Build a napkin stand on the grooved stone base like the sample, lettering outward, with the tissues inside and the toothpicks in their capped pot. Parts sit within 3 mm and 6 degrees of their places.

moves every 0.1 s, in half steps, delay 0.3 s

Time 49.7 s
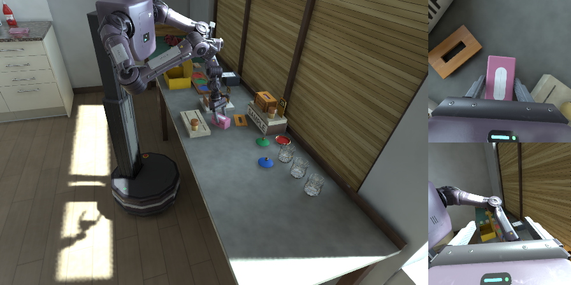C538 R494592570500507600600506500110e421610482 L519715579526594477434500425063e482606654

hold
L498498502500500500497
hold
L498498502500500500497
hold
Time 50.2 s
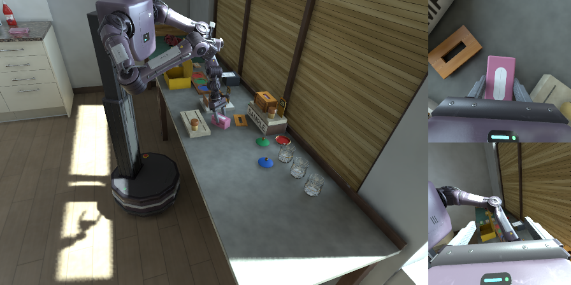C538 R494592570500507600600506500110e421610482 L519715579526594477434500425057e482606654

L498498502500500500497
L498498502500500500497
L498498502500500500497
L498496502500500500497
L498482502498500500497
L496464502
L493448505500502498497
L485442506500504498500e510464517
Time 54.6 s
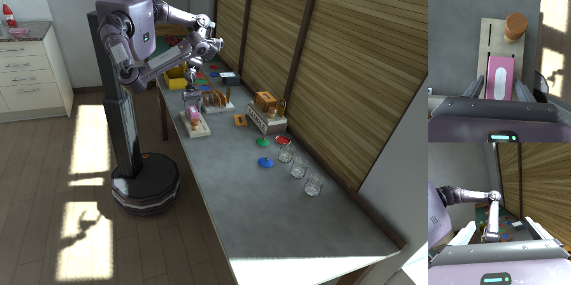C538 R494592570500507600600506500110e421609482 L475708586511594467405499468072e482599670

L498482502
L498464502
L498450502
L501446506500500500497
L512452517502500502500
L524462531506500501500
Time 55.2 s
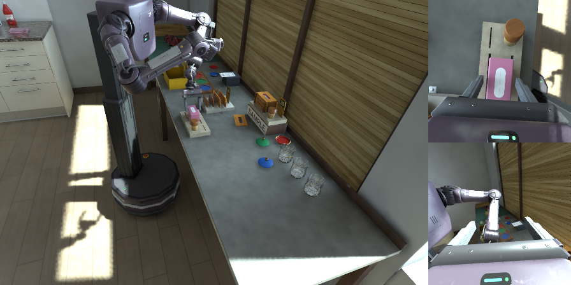C538 R494592570500507600600506500110e421609482 L475704586511594467405499468072e482597671

L538468552508500503497
L552468566511500505497
L559464574513500505497e491454539
L561464577513500505497e486454532
L561464577515500504497
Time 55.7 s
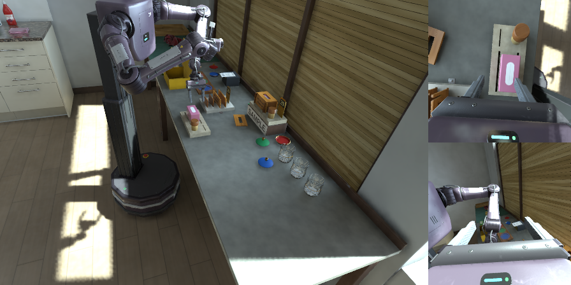C538 R494592570500507600600506500110e421609482 L482692594509595471405499468066e481588678

L561464577515500504497
L561464577514500502497
L561464577514500502497
L561466577513500505497
L561472577513500505497
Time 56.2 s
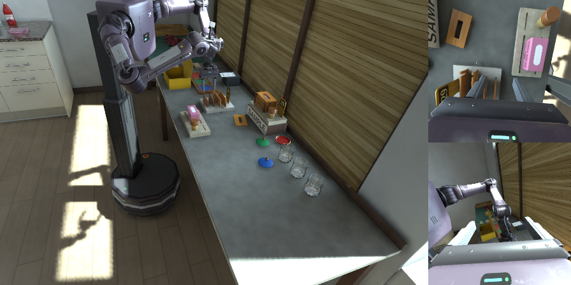C538 R494592570500507600600506500110e421609482 L498683613505598482405499468060e477577688

L557490572513500505497
L548514563512500503497
L538542548510500501497e517512472
L526566533506500501497e520528467
L512576519504500502497e517550476
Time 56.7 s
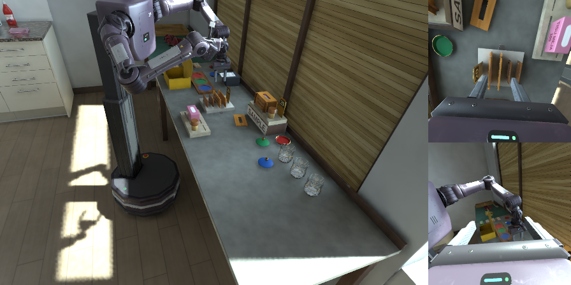C538 R494592571500507600600506500110e421609482 L516676636501600495405499468051e475572692

L503576508502500500497e514556478
L498558502500500498497e512542482
R496498500 L498536500500500498497e506526485
L498518498500500498497
L498506498500500500497
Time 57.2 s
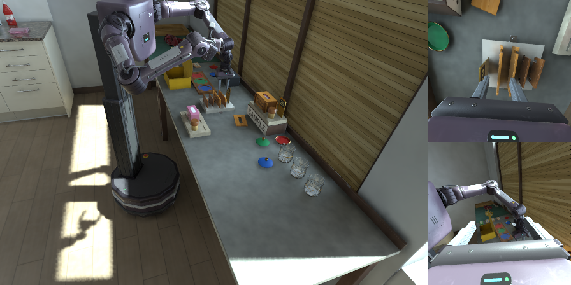C538 R494593570500507600600506500110e421610482 L522693642499600500405499468045e479581686

L498500500500500500497
L498498500500500500497
L498498502500500500497
L498498502500500500497
L496498500500500498497
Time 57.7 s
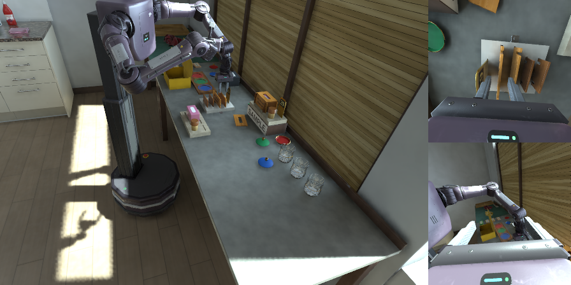C538 R494593570500507600600506500110e421609482 L522699642500600500405499468036e479584684

L496498500500500498497
L498504500500500500493
L498516500
L496522500
L496522502
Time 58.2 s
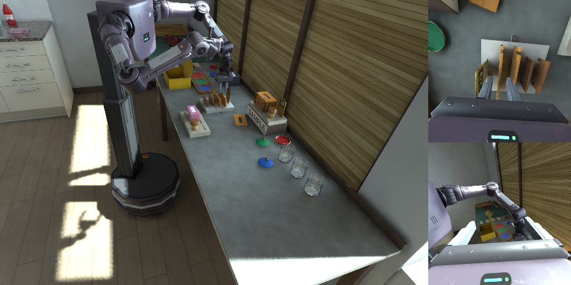C538 R494593570500507600600506500110e421609482 L522699642500600500405500468024e479584685

L498516500
L498506500
hold
L498498500500500498476
L498498500
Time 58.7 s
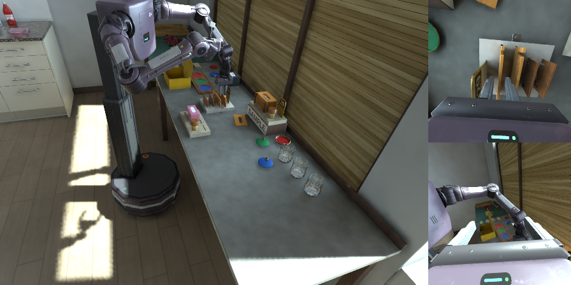C538 R494593570500507600600506500110e421609482 L522704642500600500405500468024e480587683

hold
hold
hold
hold
hold
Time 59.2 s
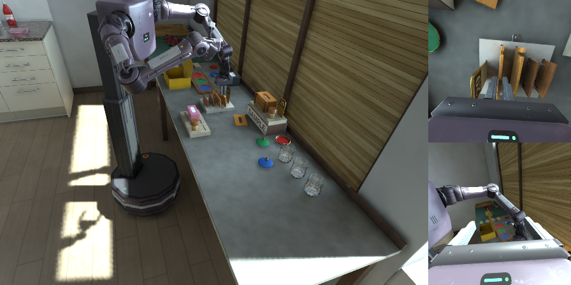C538 R494593570500507600600506500110e421609482 L522704642500600500405500468006e479587683

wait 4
L498498498
hold
hold
hold
R492508487496504502500 L498480500
R489522471493510507500 L498462500
R480536454489516509500 L496440500
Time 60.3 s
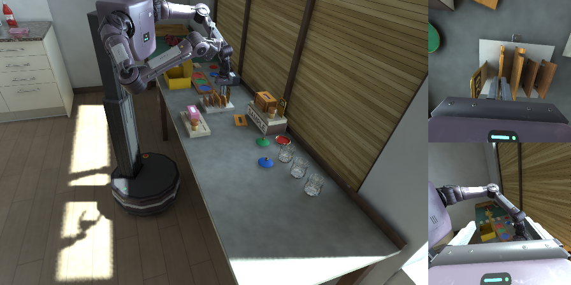C538 R494593570500507600600506500110e421609482 L522704642500600500405500468005e480587683

R477546438485520512500 L496424498
R475554428482524514500 L493416495
R475560422480526516500 L487420489
R475560420480526516500 L477442473500500500500
R473560421480526516500 L467466458
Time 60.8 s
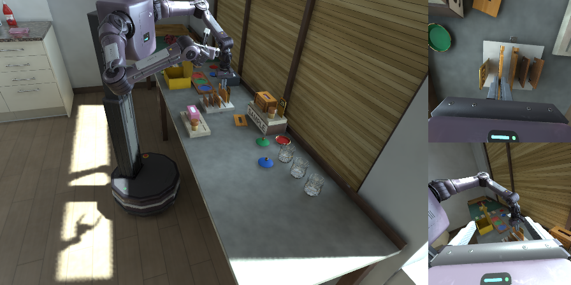C538 R490602559512518598598514485110e409608476 L522690642501600499405501468005e478581687

R473562421480526516500 L455488439498500500500
R475562420480526516500 L445504428e516502468
R473560423480526514500 L439514425498500500500
R471558425480526514500 L441514424498500498500
R469556425480524516500e473394513 L441514422496500498500
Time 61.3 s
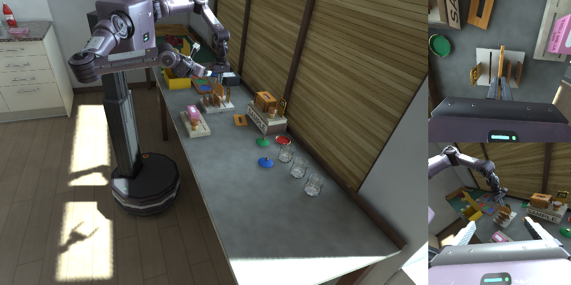C538 R484619536531539587588524458110e385594469 L513679630501600499405500468005e477575688

R471556423480526514500e480440514 L439514423
R471560421480526514500 L438514421496500500500
R468560419480526516500 L440516420
R463560422480526516500 L441516426
R457558429480526516500 L448518436498500498500
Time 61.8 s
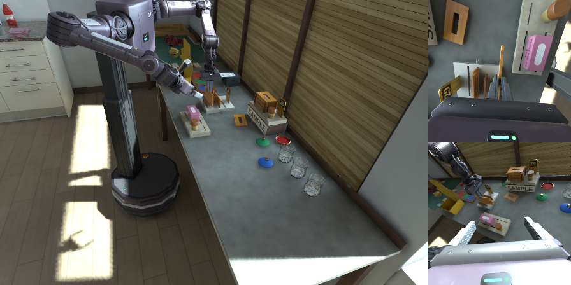C538 R477636515543560568570525434110e373564471 L497683608502600497405500468005e482578676

R450558435478526517500 L460530452
R443558440478526517500 L474544471498500500500
R433558447480526516500 L489542489
R426558450480526516500 L496532498
R418556453478526517500 L498518502
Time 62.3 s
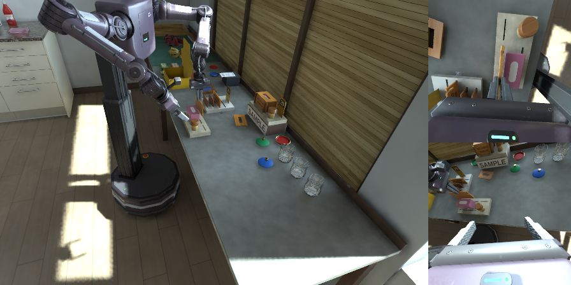C538 R465653493546578543547519414110e371554475 L483690590502600496405500468005e486585660

R414556458480526516500
R419552461482524514500
R428544468483522512500
R445532476487516510500
R464522486491510507500
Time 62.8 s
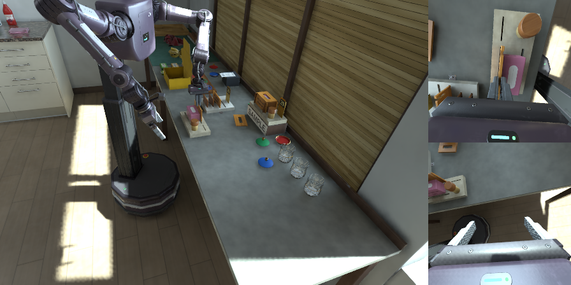C538 R444669480540590516522507403110e369547479 L483697589502600495405500468005e485590657

R481512494
hold
hold
hold
hold
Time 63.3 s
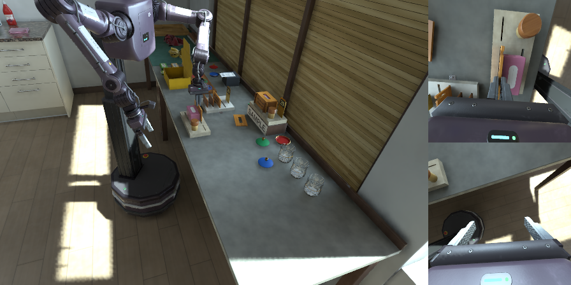C538 R434676474536593504511500401110e370546479 L483697589502600495405500468005e485590657

hold
R498496504 L498500504
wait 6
L496502502500500498500
L496508502500500496500
L496512504
L498512504
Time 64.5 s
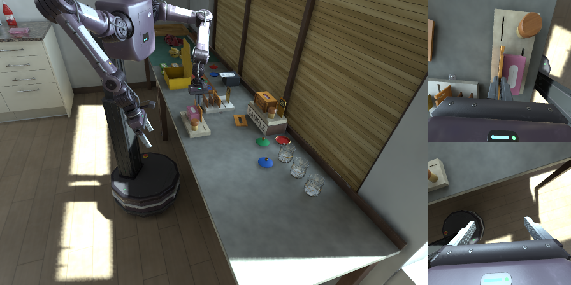C538 R434676475536593504511500401110e369546479 L483697589502600495405500468005e485590657

L499508506
L497504506
L496504504504500502500
L498506500508500501500
L500508496506500501500
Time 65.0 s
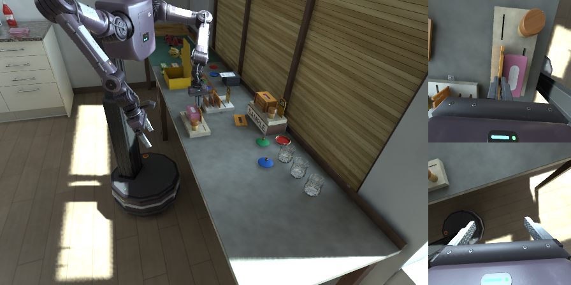C538 R434676475536593504511500401110e369546479 L482699590503600495405502468005e485592657

L500510498504500502500
L500508500
L498504502
hold
hold
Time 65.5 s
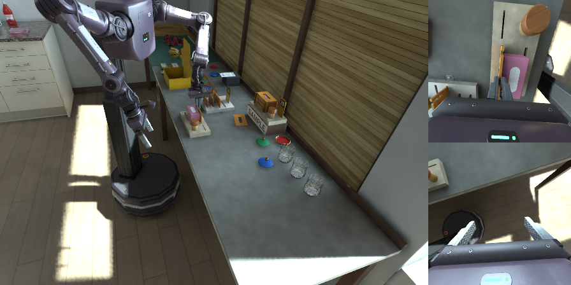C538 R434676474536593504511500401110e369546479 L482702589502600500405502468005e485593652

hold
L498500502500500500515
hold
hold
hold
hold
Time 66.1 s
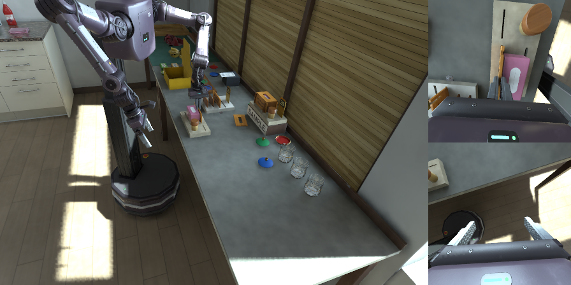C538 R434676475536593504511500401110e369546479 L482703589502600500405502468005e485593652

hold
hold
hold
hold
L498482502
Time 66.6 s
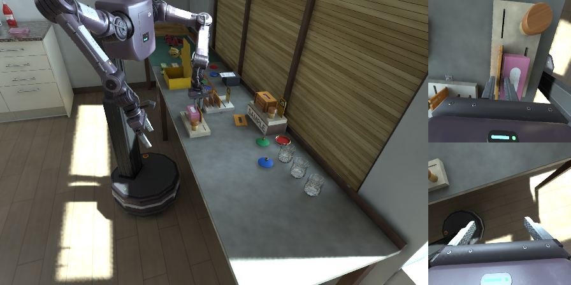C538 R434676475536593504511500401110e369546479 L482703589502600500405502468020e485594652

L498464504500500500504
L503460510e505470505
L508468519
L521480538
R498496502 L531490557
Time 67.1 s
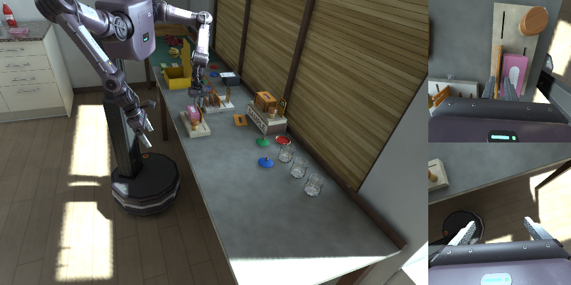C538 R434676475536593504511500401110e369546479 L482699589502600500405502468020e485591653

L541496574
L548496585
L551496589
L551496589500500502500
L551494589
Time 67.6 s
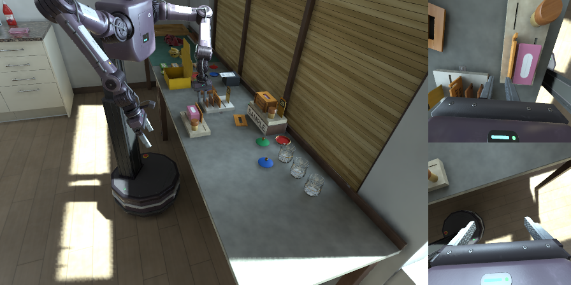C538 R434676475536593504511500401110e369546480 L490694601502600500405502468024e485586664

L549494587
L548494583
L543498575e486488532
L531506559500500502500
L521512540
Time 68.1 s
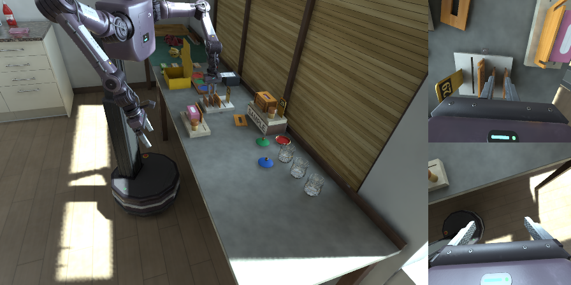C538 R434676475536593504511500401110e369546480 L504693625501600500405501468024e480582682

L511522523
L503524510
L498518502
hold
L498500500
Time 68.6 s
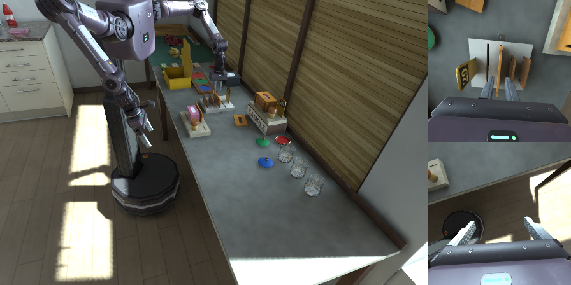C538 R434676475536593504511500401110e369546479 L512695639500600500405500468024e478581688

hold
L498500502
hold
L498502502
L498512502
L498522502
L498524502
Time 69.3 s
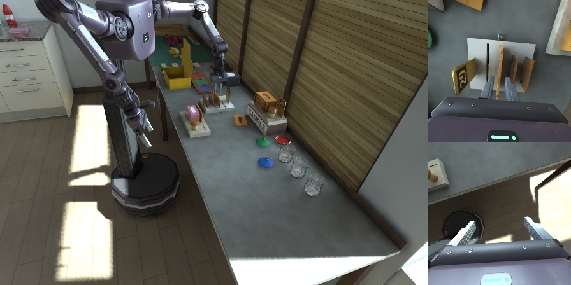C538 R434676475536593504511500401110e369546479 L512698639500600500405500468024e478583687

L500522502
L498512502
hold
L498498500
L498500500498500498476
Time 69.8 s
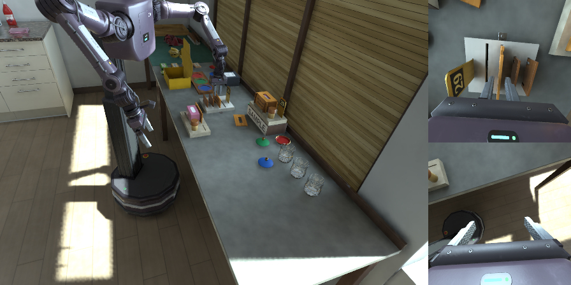C538 R434676475536593504511500401110e369546479 L512704639500600500405500468024e479586685

hold
L498498502500500500500
hold
hold
hold
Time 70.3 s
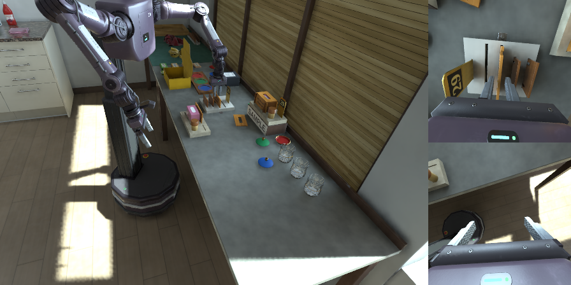C538 R434676475536593504511500401110e369546479 L512704639500600499405500468024e478586686

hold
hold
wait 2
L498482502
L498462502
L498440502
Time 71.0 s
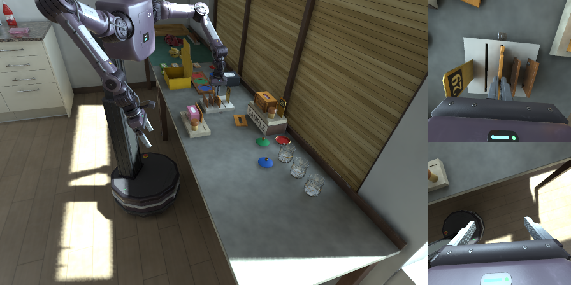C538 R434676475536593504511500401110e369546479 L512704639500600500405500468005e479586685

L496426500
L489424491
L482434480
L469456459500500500500
L455474439498500500500
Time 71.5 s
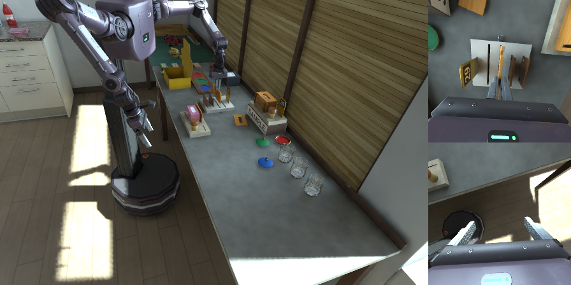C538 R434676475536593504511500401110e369546479 L512690638501600500405500468005e477580689

L445486426498500500500
L440490418
L438492417498500498500
L438492417496500498500
L440492418
